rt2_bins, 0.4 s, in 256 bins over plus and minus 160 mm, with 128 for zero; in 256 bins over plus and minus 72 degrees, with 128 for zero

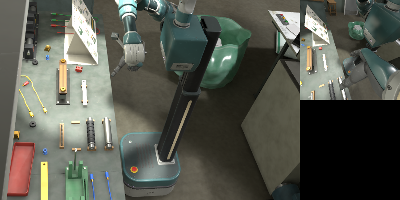R 335 186 369, 36 -15 -92, -64 -76 -12, 96, tips 15 -12 123, 23 106 124, 6 106 125, -10 40 66, -21 39 60. Base. Camera 572 1306 1389, -24 -66 -72, -97 15 18

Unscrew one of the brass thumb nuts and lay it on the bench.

0 128 128 128 128 128 128 0 128 128 128 128 128 128 128 128 128 128 128 128 128 128 128 155 155 131
